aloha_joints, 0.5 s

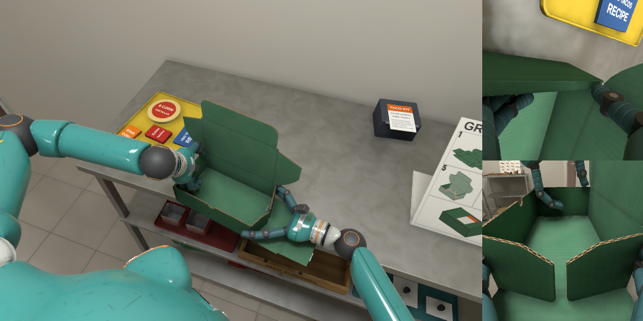R joints 28 47 -35 98 131 -44 2, 431 -65 904, 16 98 -14, 99 -15 4, 126, tips 0 -82 141, 12 78 143, -12 78 144. L joints 74 56 -72 125 42 -82 -87, 482 135 928, 60 -2 -80, 80 9 59, 61, tips 0 40 146, 12 -38 146, -12 -39 146. Torso joints 484. Base. Camera 25 -158 1633, 58 21 -79, 34 -94 0
[1.286, 0.979, -1.252, 2.180, 0.725, -1.429, -1.521, 0.49, 0.000, 0.040, 0.146, 0.012, -0.038, 0.146, -0.012, -0.039, 0.146, 0.489, 0.826, -0.611, 1.705, 2.286, -0.764, 0.038, 1.00, 0.000, -0.082, 0.141, 0.012, 0.078, 0.143, -0.012, 0.078, 0.144, 0.484, 0.000, 0.000, 0.000]

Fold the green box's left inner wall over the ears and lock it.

[1.273, 0.966, -1.250, 2.128, 0.756, -1.413, -1.520, 0.49, 0.000, 0.040, 0.146, 0.012, -0.038, 0.146, -0.012, -0.039, 0.147, 0.493, 0.828, -0.609, 1.697, 2.290, -0.776, 0.035, 1.00, 0.000, -0.057, 0.149, 0.012, 0.060, 0.149, -0.012, 0.054, 0.151, 0.483, 0.000, 0.000, 0.000]
